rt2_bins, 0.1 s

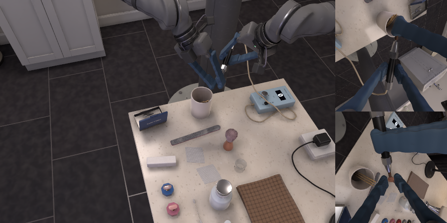R 537 110 937, 5 58 -81, 16 80 58, 16. L 444 118 961, -22 -54 -81, 14 -84 53, 17. Camera 1153 206 1611, -55 -23 -80, -36 93 -2

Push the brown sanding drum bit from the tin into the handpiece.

0 137 122 134 128 128 128 222 128 128 128 128 128 128 255
